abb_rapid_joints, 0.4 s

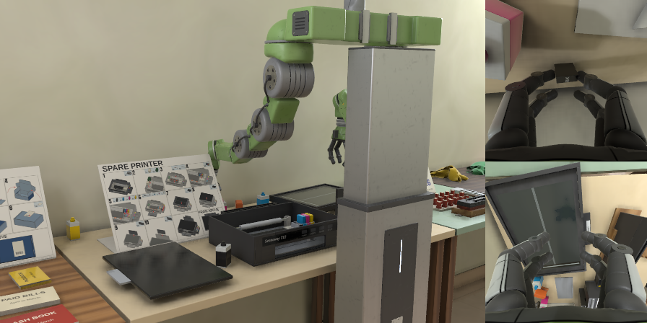R joints 29 -12 86 38 123 144 -85, 465 -408 197, 0 0 -100, -100 1 0, 47, tips 19 -32 146, 18 31 147, -18 31 146, -18 -31 146. L joints -10 34 17 34 9 -85 -48, 691 153 32, 27 22 -94, -9 98 20, 30, tips 18 22 147, 18 -24 147, -18 -22 146, -18 21 147. Torso joints 743. Base. Camera -1060 1130 567, 81 -55 -17, -56 -83 0
T_ROB_R: MoveAbsJ [28.9,-11.7,85.5,37.6,122.9,144.3,-85.4], vmax, fine, tool0;
T_ROB_R: g_MoveTo 47.3;
T_ROB_R: Set_thumb [18.6,-31.8,146.3];
T_ROB_R: Set_index [18.4,31.5,146.6];
T_ROB_R: Set_middle [-18.4,31.1,146.5];
T_ROB_R: Set_ring [-18.4,-31.1,146.2];
T_ROB_L: MoveAbsJ [-10.3,33.9,17.4,33.6,8.7,-85.0,-48.4], vmax, fine, tool0;
T_ROB_L: g_MoveTo 30.0;
T_ROB_L: Set_thumb [18.0,22.2,146.5];
T_ROB_L: Set_index [18.4,-23.8,146.6];
T_ROB_L: Set_middle [-18.4,-21.5,146.4];
T_ROB_L: Set_ring [-18.4,21.5,146.7];
Set_torso [743.0];
Set_base [0.0,0.0,0.0];

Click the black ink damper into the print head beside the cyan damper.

T_ROB_R: g_MoveTo 46.8;
T_ROB_R: Set_thumb [18.6,-32.3,146.5];
T_ROB_R: Set_index [18.4,31.8,146.6];
T_ROB_R: Set_middle [-18.4,31.3,146.5];
T_ROB_R: Set_ring [-18.4,-30.9,146.3];
T_ROB_L: g_MoveTo 11.9;
T_ROB_L: Set_thumb [18.0,0.5,137.1];
T_ROB_L: Set_index [18.4,8.4,132.0];
T_ROB_L: Set_middle [-18.4,7.9,133.0];
T_ROB_L: Set_ring [-18.4,-8.0,132.2];
Set_base [0.0,0.1,0.0];
